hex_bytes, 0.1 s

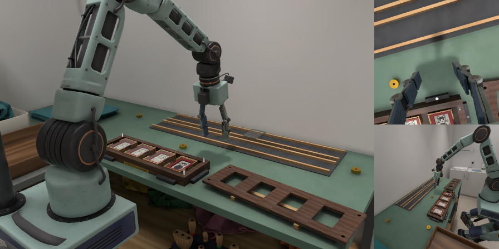R 81 426 1060, 10 99 13, 79 0 -61, 70. Base. Camera 512, -1 35 94, 100 3 0

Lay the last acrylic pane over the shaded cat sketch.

9288308308008008007D9800800800
